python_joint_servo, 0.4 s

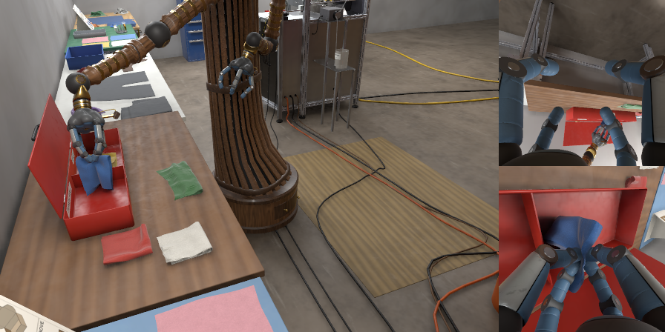R joints -66 -59 125 32 81 -58 -20, 81 -1130 978, 52 -38 -77, 2 -89 45, 4, tips 0 -12 178, 14 3 178, 2 12 178, -12 -3 178. L joints -32 -20 -45 126 5 -80 -76, 56 -262 959, -13 -58 -81, 81 41 -42, 99, tips 0 60 179, 59 0 179, 0 -59 179, -60 0 179. Torso joints 530. Base. Camera 1196 -1753 1599, -50 70 -51, 83 56 -3
right.servo_j([-1.152, -1.032, 2.186, 0.561, 1.420, -1.018, -0.345])
right.gripper.move(0.004)
right.move_thumb(0.000, -0.012, 0.178)
right.move_index(0.014, 0.003, 0.178)
right.move_middle(0.002, 0.012, 0.178)
right.move_ring(-0.012, -0.003, 0.178)
left.servo_j([-0.551, -0.349, -0.777, 2.202, 0.079, -1.397, -1.335])
left.gripper.move(0.099)
left.move_thumb(0.000, 0.060, 0.179)
left.move_index(0.059, 0.000, 0.179)
left.move_middle(0.000, -0.059, 0.179)
left.move_ring(-0.060, 0.000, 0.179)
torso.move(0.530)
base.move(0.000, 0.000, 0.000)

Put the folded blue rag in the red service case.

right.servo_j([-1.009, -0.962, 2.150, 0.725, 1.388, -1.056, -0.326])
right.gripper.move(0.000)
right.move_thumb(0.000, -0.001, 0.172)
right.move_index(-0.004, 0.000, 0.168)
right.move_middle(0.000, -0.006, 0.167)
right.move_ring(0.004, 0.000, 0.168)
left.servo_j([-0.551, -0.348, -0.778, 2.199, 0.079, -1.394, -1.335])
left.gripper.move(0.100)
left.move_index(0.060, 0.000, 0.179)
left.move_middle(0.000, -0.060, 0.179)
torso.move(0.531)
